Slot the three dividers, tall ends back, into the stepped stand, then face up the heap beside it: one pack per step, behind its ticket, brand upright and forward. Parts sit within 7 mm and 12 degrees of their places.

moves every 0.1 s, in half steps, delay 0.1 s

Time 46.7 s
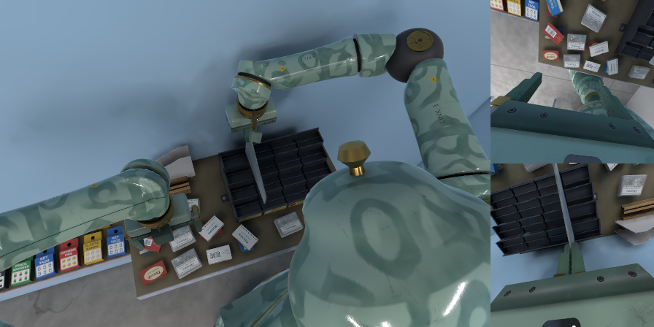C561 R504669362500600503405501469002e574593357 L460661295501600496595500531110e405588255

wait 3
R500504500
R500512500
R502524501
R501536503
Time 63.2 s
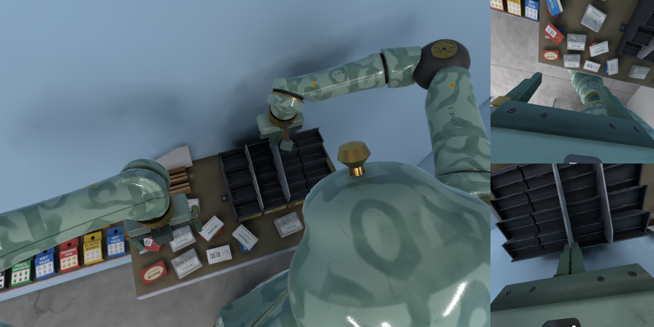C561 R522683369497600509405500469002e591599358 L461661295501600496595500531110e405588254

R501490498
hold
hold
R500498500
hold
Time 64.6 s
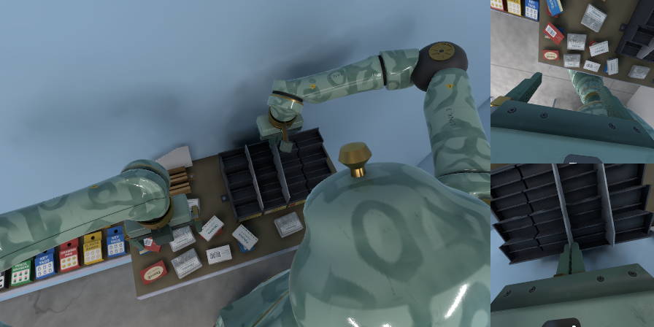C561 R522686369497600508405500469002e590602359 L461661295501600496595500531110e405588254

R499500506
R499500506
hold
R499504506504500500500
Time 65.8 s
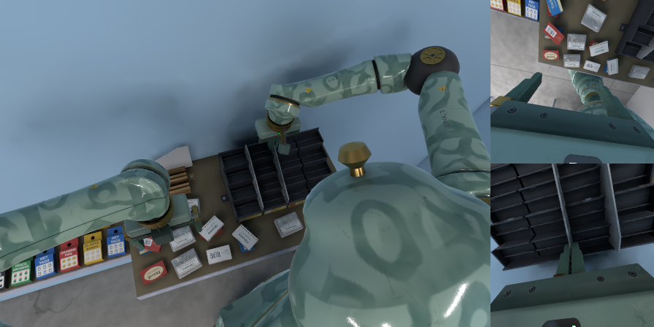C561 R522691370498600506405500469007e588604359 L461661295501600496595500531110e405588255

hold
hold
R501496498
R503486499
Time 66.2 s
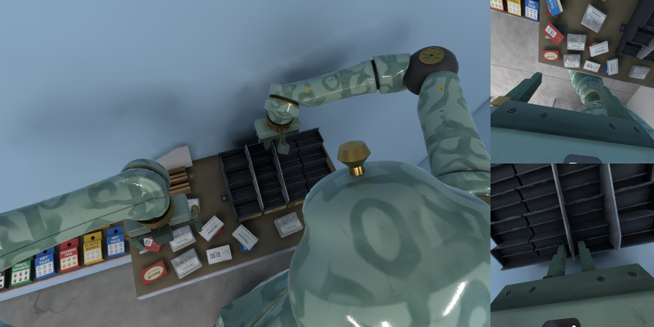C561 R522691370498600507405500469024e588604359 L460661295501600496595500531110e405588255

R501472498
R499452497
R496438496502504501500
R475444492503520504500
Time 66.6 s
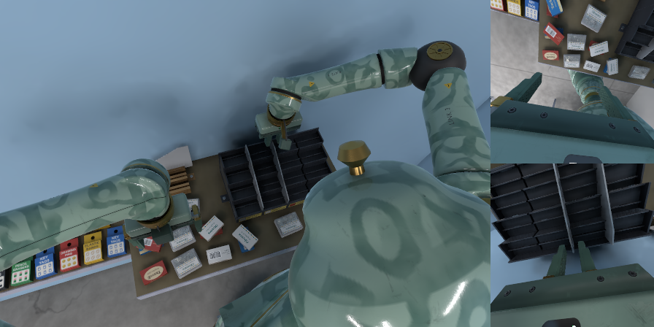C561 R522682370498600508405500470024e590599359 L460661295501600496595500531110e405588255

R446462482502540505492
R410480470503566508500
R380494462504588513500
R361502457506602519500
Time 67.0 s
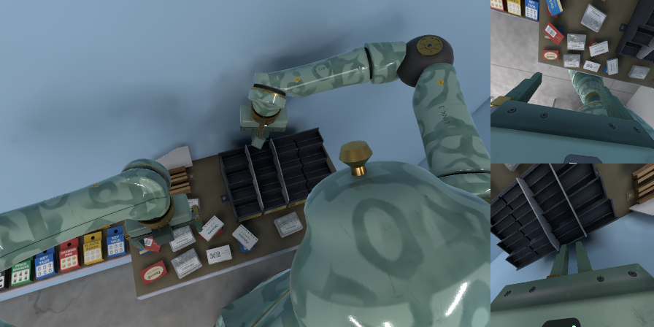C561 R504677365496599512401495514016e575599358 L461661295501600496595500531110e405588255

R355504459509606522500e371538476
R351506472512606529500
R353510489515600532500
R370512504517584533500
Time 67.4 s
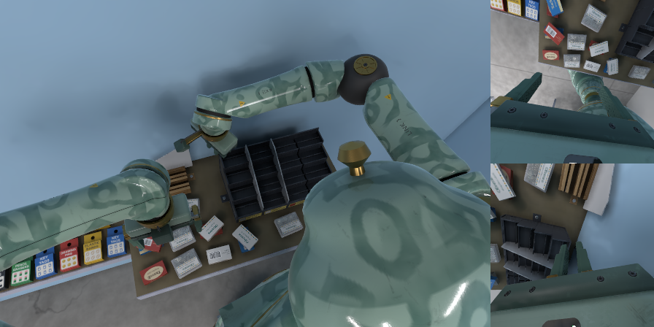C561 R473678359493597525441476577016e547607351 L461661295501600496595500531110e405588255

R398510516517562529500
R436508526516536521500
R468506529513516513500
R488504523510504507500
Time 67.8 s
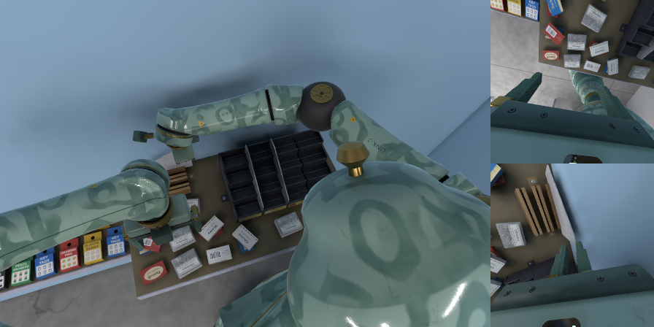C561 R457680363488592538471460587016e535612342 L460661295501600496595500531110e405588255

hold
hold
hold
R499504506
R499512511
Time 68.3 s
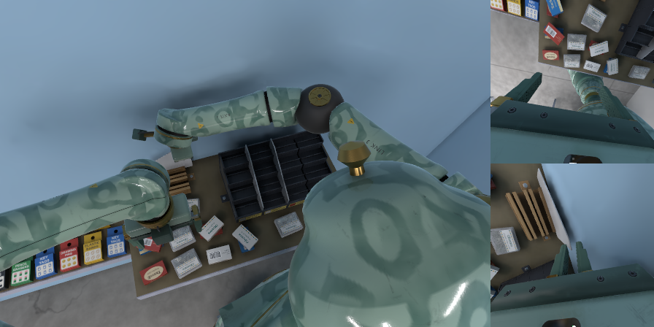C561 R457680365487591540472458586016e535613342 L460661295501600496595500531110e405588255

R500522509499500497500
R500530504
R499536502500500500500
R502536501
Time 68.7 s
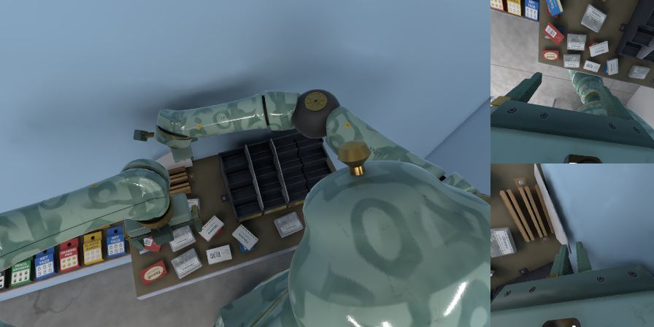C561 R457686366488591539471459587016e533617341 L460661295501600496595500531110e405588255

R503526499
R501516498
hold
R500500500500500500484
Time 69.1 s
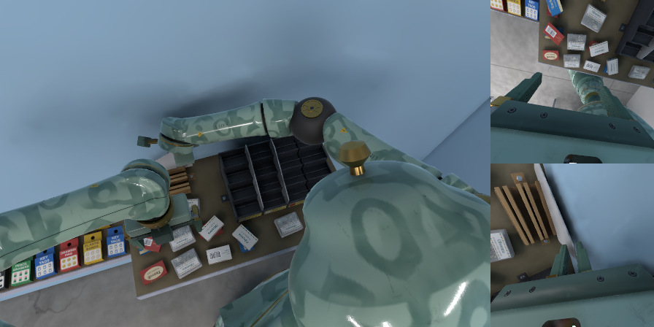C561 R457691366487591539471459586016e533620340 L460661295501600496595500531110e405588255

hold
hold
hold
hold
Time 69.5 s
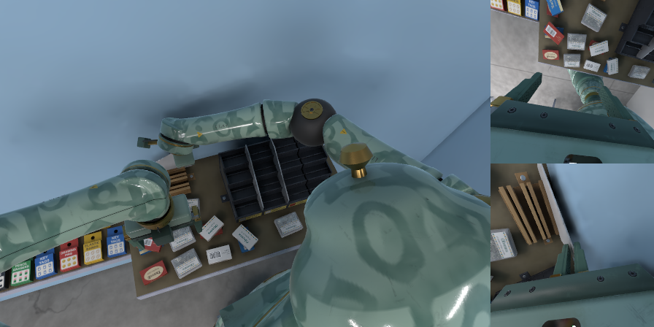C561 R457691365488592537471461587008e533620340 L461661295501600496595500531110e405588254

hold
hold
R498492508
R498484508
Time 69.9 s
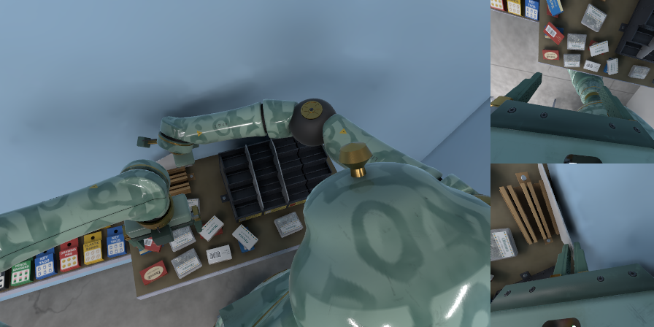C561 R457691365488592537471462588008e533619340 L461661295501600496595500531110e405588255

R497476510
R500470509
R500468504504500502500
R504464496498500499500
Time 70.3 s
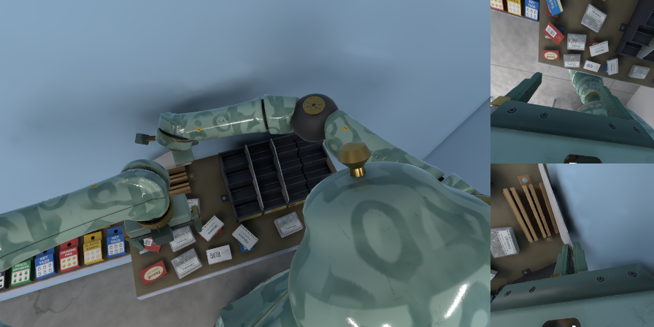C561 R457686365488593536471462588004e534616341 L460661295501600496595500531110e405588255

R517446484487496494500
R537428476480488490500
R572418473477468484500
R611414480474448480500
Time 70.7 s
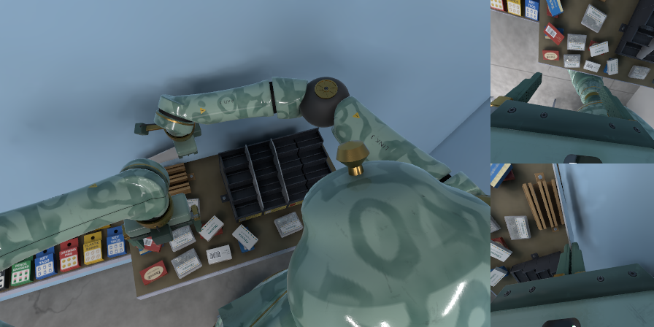C561 R465673360493597522459477588002e541606347 L460661295501600496595500531110e405588255

R644418494475428479500e630438558
R664430508478414482500
R669454524487410485500
R667478537495408488500
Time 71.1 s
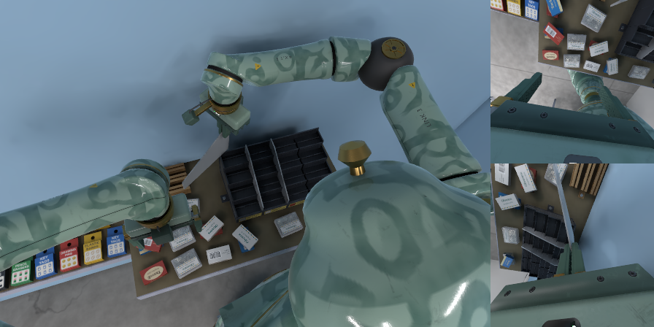C561 R497659362497600506415495552002e570595357 L461661296501600496595500531110e405588254

R665492542499408493500
R660496547501410494500
R642500542503420495500
R617502534503432495500
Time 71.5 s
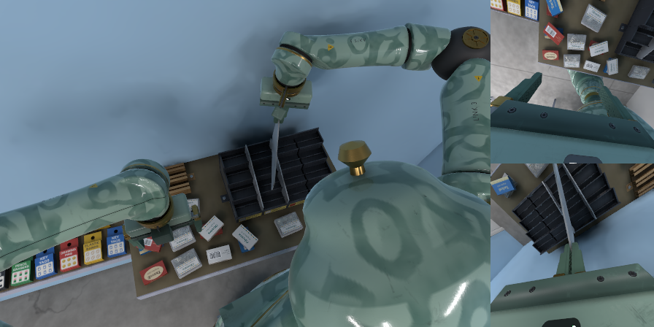C561 R530658371498600504400498491002e601592355 L461661295501600496595500531110e405588254

R578512523500454496500
R543522513499476497500
R518530504501490498500
R506530501
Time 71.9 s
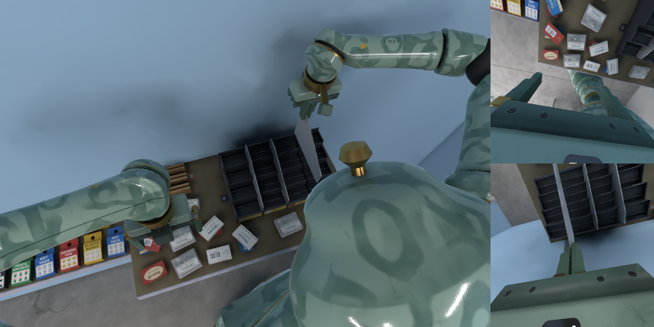C561 R541663375498600504405500469002e610594353 L460661295501600496595500531110e405588254

R503520499
R501510498
hold
hold
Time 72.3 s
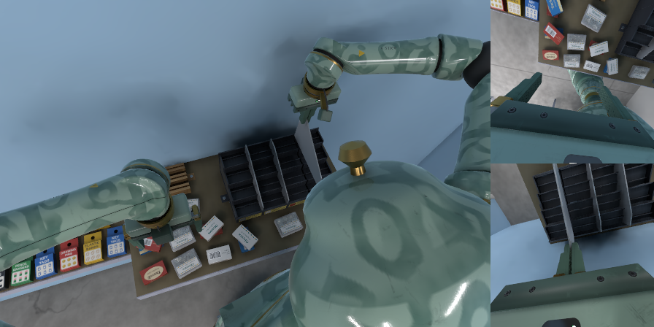C561 R541666374498600505405500469002e610595353 L460661295501600496595500531110e405588255

hold
R501500498
R501504498
R500508496498502499500
R501510494
R501510494
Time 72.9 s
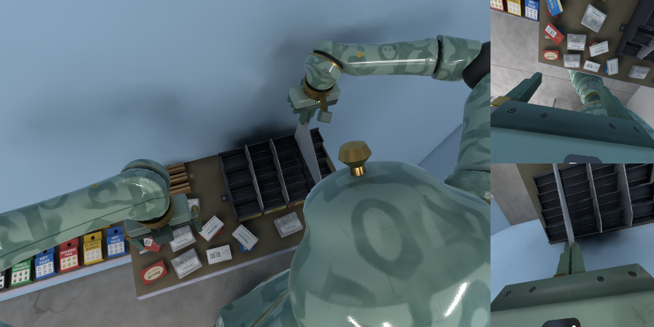C561 R541667374499600504405500470002e610596354 L461661295501600496595500531110e405588255

R502506496
R501502498
R501500498
hold
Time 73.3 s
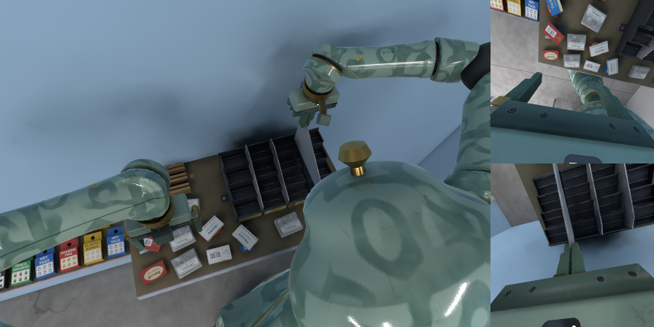C561 R541669373499600504405500470002e610596354 L460661295501600496595500531110e405588255

hold
R500504500
R500512500
R499526502
R498536504
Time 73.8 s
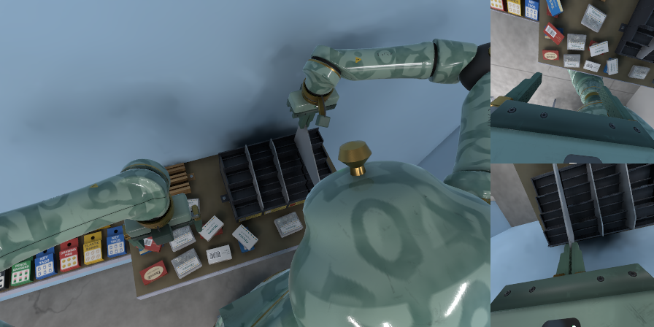C561 R541672374499600504405500470002e610598354 L461661295501600496595500531110e405588255

R498542504
R499540502
R499530502
R499518502
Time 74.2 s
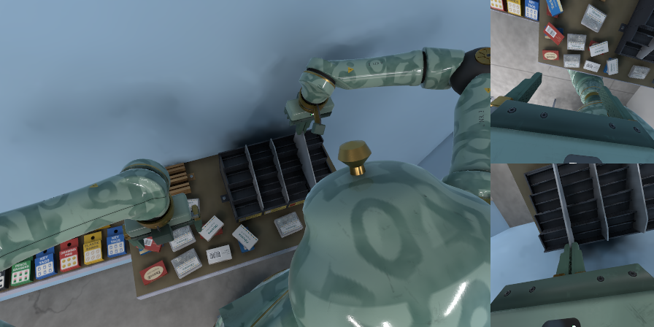C561 R541679374499600503405500470002e608601355 L461661295501600496595500531110e405588255

hold
hold
hold
hold
R501500498
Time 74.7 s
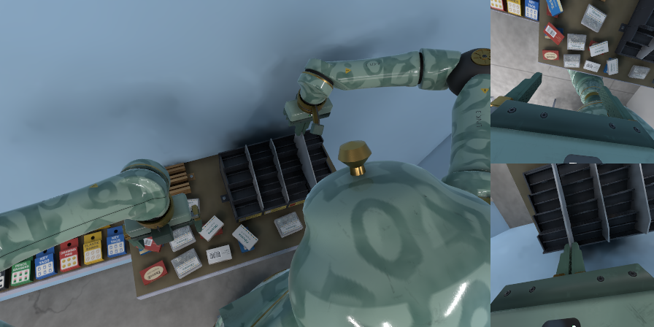C561 R540680374499600503405500470002e607602355 L461661295501600496595500531110e405588255

R501494498
R503486499506500501500
R502478496508500502500
R502482496507500504500
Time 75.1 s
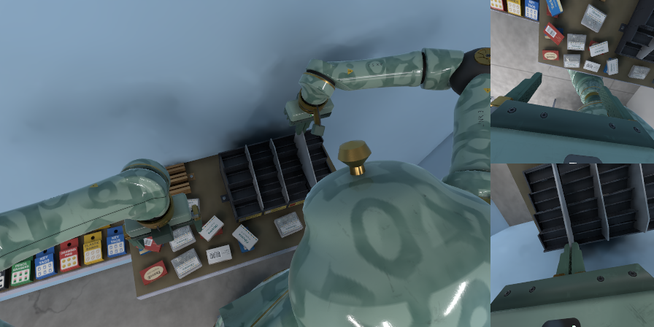C561 R541678374498600507405501470002e609601355 L460661295501600496595500531110e405588255

R501490498507500504500
hold
hold
hold
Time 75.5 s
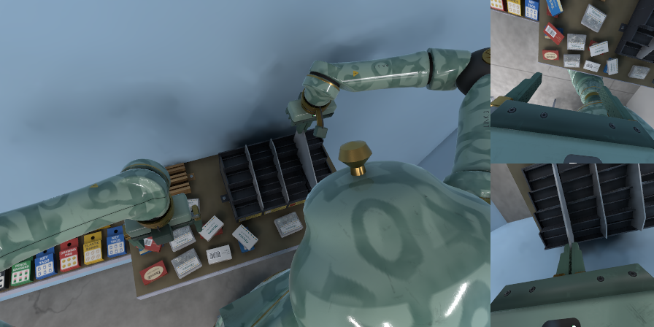C561 R541677374497599510405500470002e610600354 L460661295501600496595500531110e405588255

R501500498
R501502498500498500500
R500508500
R500514500
R500516500
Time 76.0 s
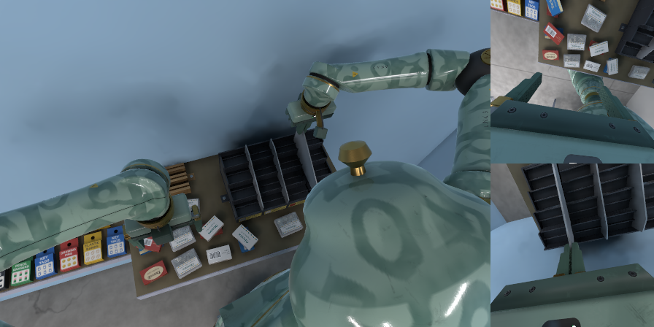C561 R541678374497599510405500469002e610601354 L461661295501600496595500531110e405588255

R500514500
R501510498
hold
hold
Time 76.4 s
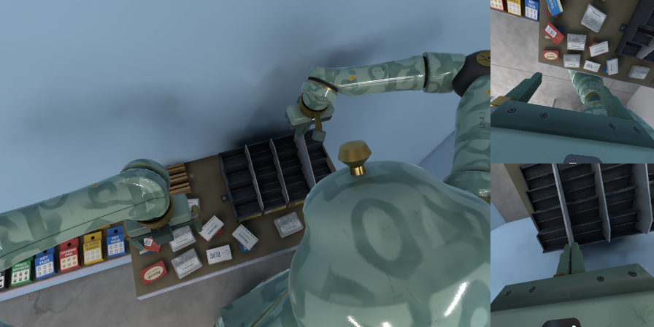C561 R541681374497599510405500469002e610602355 L461661295501600496595500531110e405588255

hold
R499500502
R498500504
R499508502
R498518499
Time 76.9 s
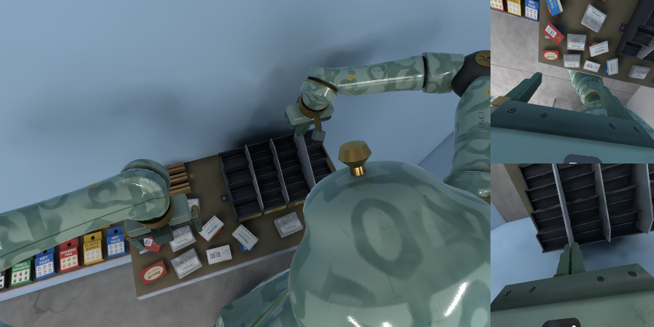C561 R541681375497599510405500469002e609603355 L460661295501600496595500531110e405588255

R500522500
R500522500
R500512500
R500504500
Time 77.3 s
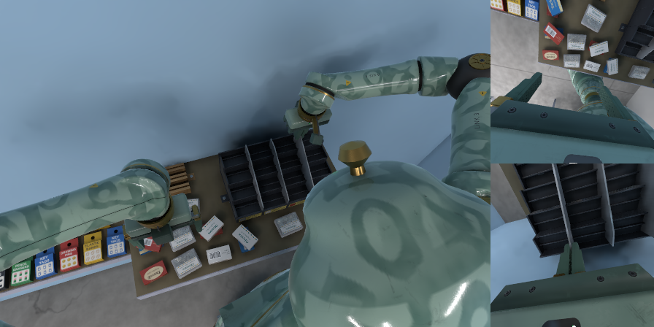C561 R541686375497600509405500469002e608605355 L461661295501600496595500531110e405588255

hold
hold
R500504500 L508502502500502500468
R500510500 L521508508500504500500
R499516502498500499500 L549518522500508500500
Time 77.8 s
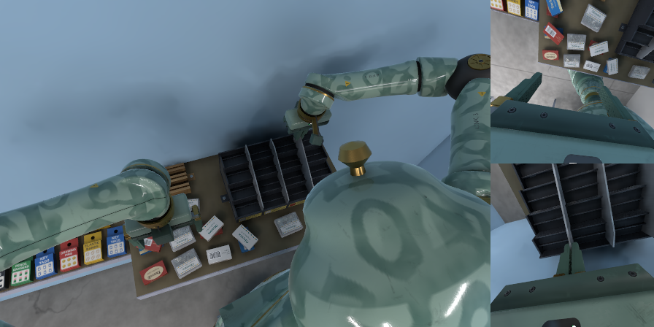C561 R541687374497600510405500469002e608605355 L462661296501600496595500530095e406588257

R499518502496500498500 L579530535500514500500
R499514502 L610544548503520499500
R500508500497500501500 L632552557504522500500
L644554561504524500500e613546626
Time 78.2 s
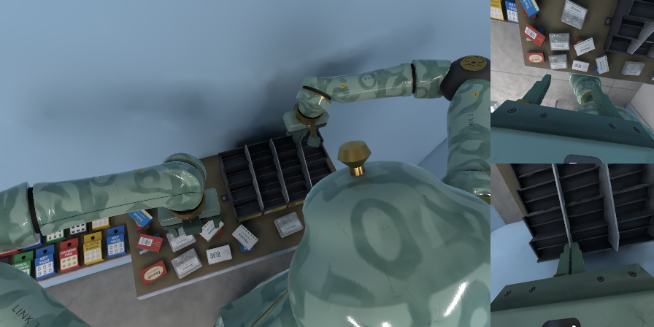C561 R540690375498600508405501469002e607607356 L480669304500600496598501519078e422591281

R501500498500500500522 L647554560505524498500
L645556559505526498500
R500498500 L639554558505524498500
R500486500 L622546552504520500500
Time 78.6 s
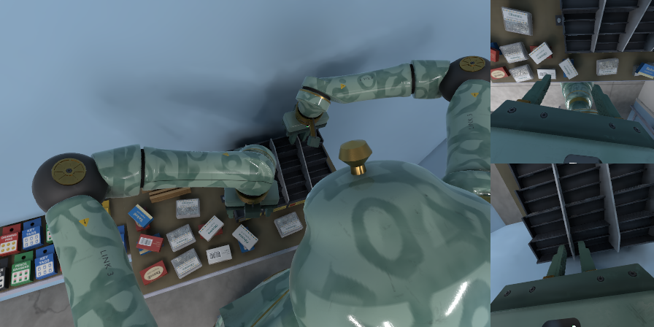C561 R540690375498600507405500469024e607607356 L510681318499600498600501501078e449603301

R501470498 L597536542504516500500
R501450498 L561522526504512497500
R499438497500502500500 L529510513
R499444497498512499500
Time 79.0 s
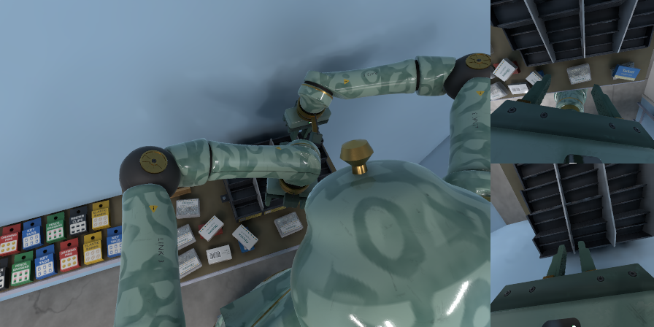C561 R541683375498600507405500469024e608602355 L527688325499600500600501491078e463609305

R499458497497524501500 L502500501
R502476496496548503500
R504486497496574504500
R504490497494594504500
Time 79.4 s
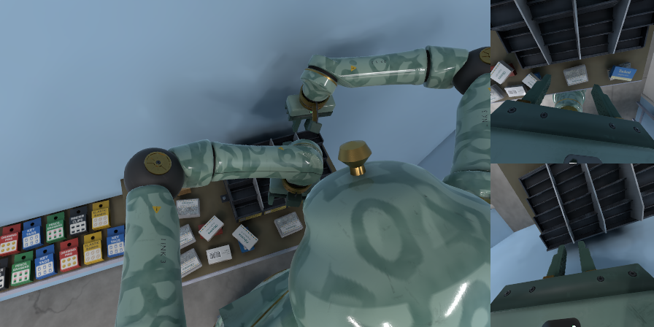C561 R541675375499600506400499495024e610601355 L528688326500600500600500491078e464609305

R502490496493606505500
R503490495494610504500
R504490496494612504500 L500500500
R504490496495608502500
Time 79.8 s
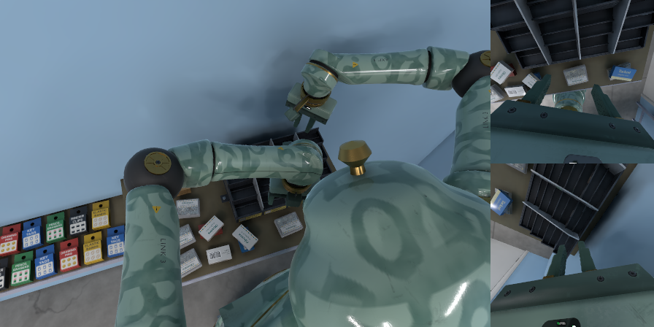C561 R541673374500600502425498566024e610603355 L528688326500600500600500491078e463609305

R502490496496602500500
R502492496496584500500
R502494496497562501500
R501496498498536499500
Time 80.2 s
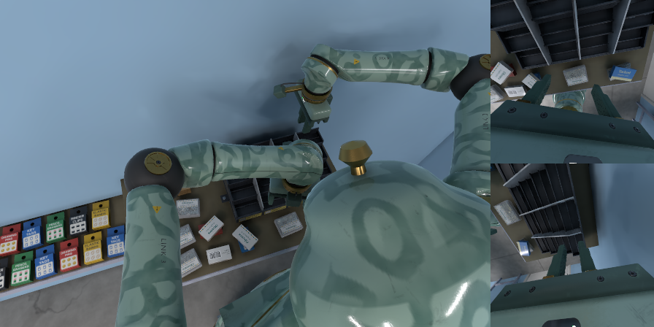C561 R542671373500600499484501599024e611605354 L528688326500600500600500491078e463609305

hold
R498500499500504500500
hold
hold
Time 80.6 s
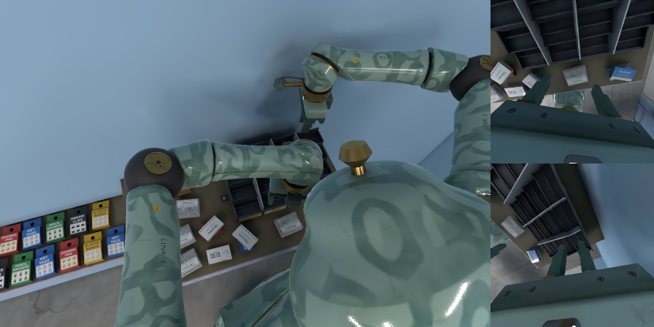C561 R542671373501600499495501600024e610605355 L528688326500600500600500491078e463609305

R501498498
hold
B498496501
B495491503
B492484506
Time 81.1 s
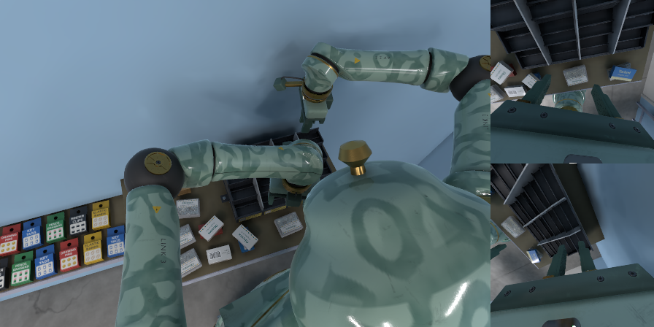C561 R542671373501600499495501600024e612605355 L528688326500600500600500491078e465609304

B489478507
B486472509
B484468510
B483465511
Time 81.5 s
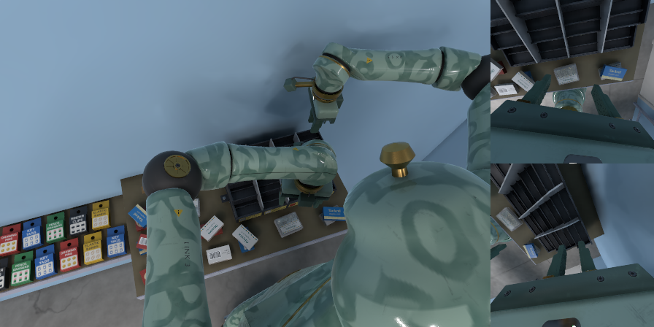C561 R551671374501600499493501600024e622605357 L538688326500600500600500493078e476609303

B482464512
B481463512
B482464511
B483467510
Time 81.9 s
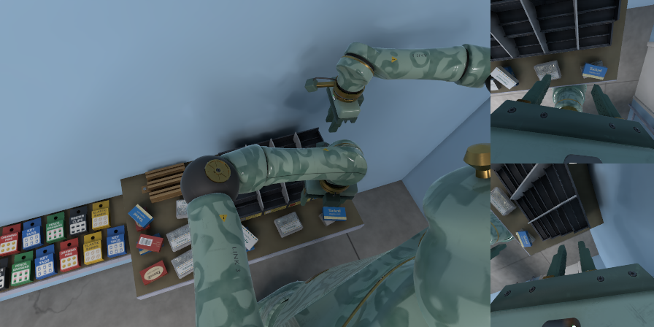C561 R564671374501600499489501599024e635605360 L553688326500600500600500497078e492609301

B485471510
B487476508
B491481506
B494488504
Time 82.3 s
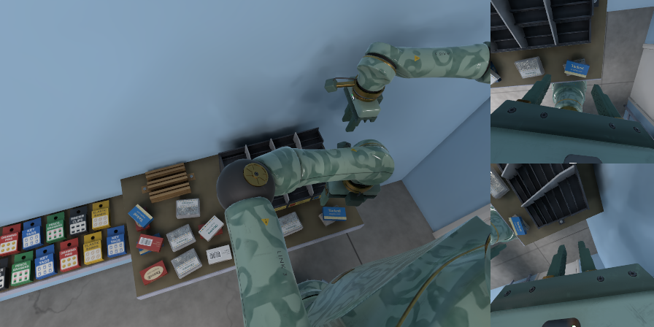C561 R574671375500600499487501599024e644605362 L564688326500600500600500500078e502609300

B497494502
hold
hold
hold
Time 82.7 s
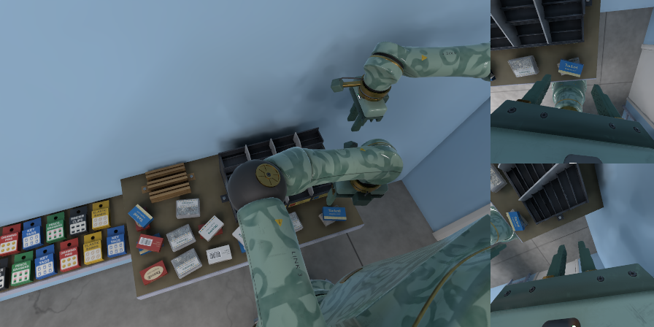C561 R575671375501600499486501599024e646605362 L566688326500600500600500500078e504609299

hold
hold
hold
hold
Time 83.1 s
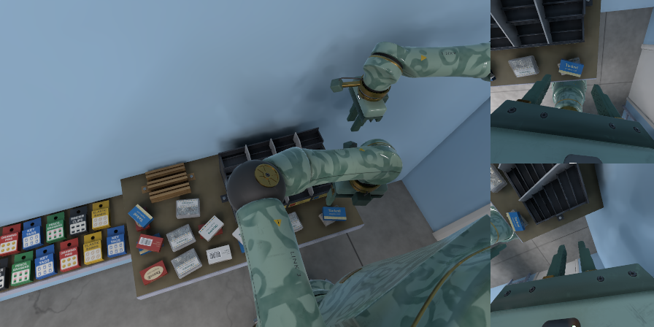C561 R575671375501600499486501599024e646605362 L566688326500600500600500500078e504609299

L498510499502502501500
L496526500502504501500
L497550498
L498572499500502500500
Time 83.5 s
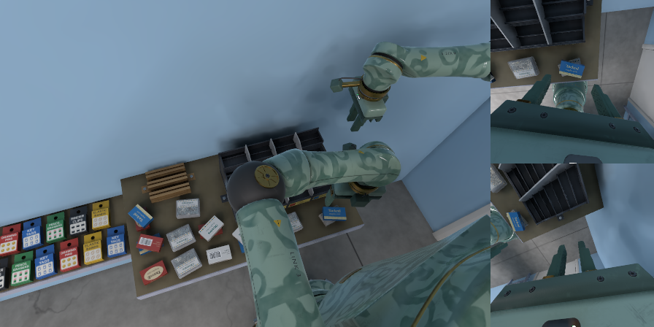C561 R575671375501600499486501599024e646605362 L565692326499600501600501498078e504613299

L500582500
L500578500
L501560498
L501536498503500499500
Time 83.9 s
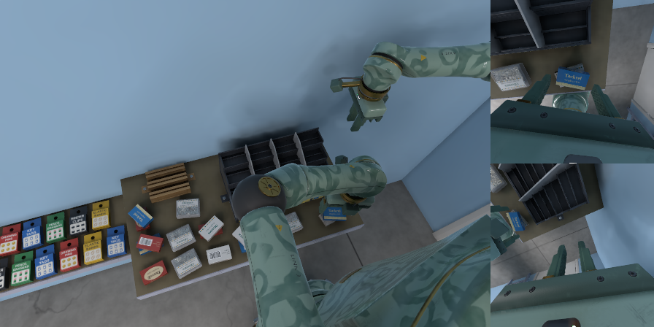C561 R575671375501600499486501599024e646605362 L565709326499600500600501498078e507625299

L500516500
hold
hold
hold
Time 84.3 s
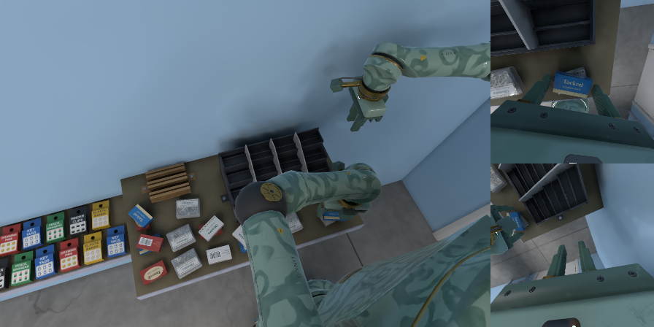C561 R575671375501600499486501599024e646605362 L565712326499600501600501498078e507626298

hold
L500500500500500500483
hold
hold
L499498497
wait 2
L500498500
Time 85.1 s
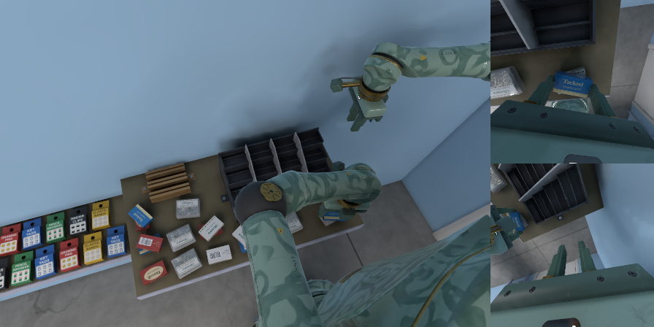C561 R575671375501600499486501599024e646605362 L565712326499600501600501497063e507626298

R494500494499504502500 L500490500
R485500486500508504508 L498478499500502500497
R460500466495522511500 L488462497500506496500
R432500443490538520500 L468452494504516490500
